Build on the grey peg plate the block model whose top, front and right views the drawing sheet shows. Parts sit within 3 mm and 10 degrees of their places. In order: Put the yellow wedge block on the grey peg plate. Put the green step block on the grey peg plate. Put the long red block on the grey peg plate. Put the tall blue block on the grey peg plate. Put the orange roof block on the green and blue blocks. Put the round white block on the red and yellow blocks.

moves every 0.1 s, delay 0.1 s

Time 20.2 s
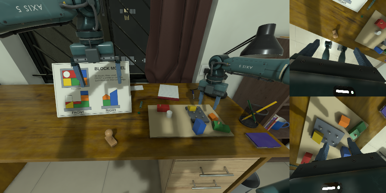C534 R580592361500599489564491424059e609527298 L462545336500600501597500523110e415504279

R513502484502527497500
R513503484502527498500
R513506484502527498500
R513509484503527498500
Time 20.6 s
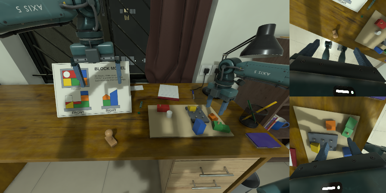C534 R585593355500600492533493406059e615529292 L462545336500600501597500523110e415504279

R512510484503527498500
R512510484502527499500
R512510486502525499500
R511510488502522499500
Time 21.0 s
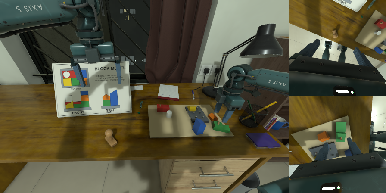C534 R591597348500600496494496400059e622533283 L462545336500600501597500523110e415504279

R507510491502516500500
R504509494502510500500
R502507497502505500500
R501505499
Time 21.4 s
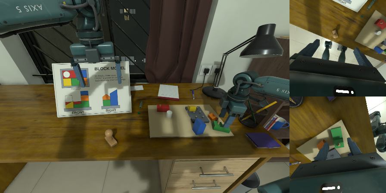C534 R594601345500600500472500404059e625537277 L462545336500600501597500523110e415504279

hold
hold
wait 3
R500504500
R500509500500500499500
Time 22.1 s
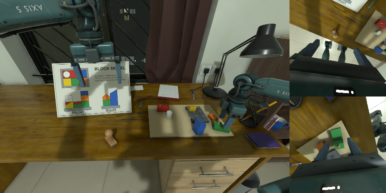C534 R594602345500600500472500404059e625537277 L462545336500600501597500523110e415504279

R500515500
R500518500
R501517500
R500512500
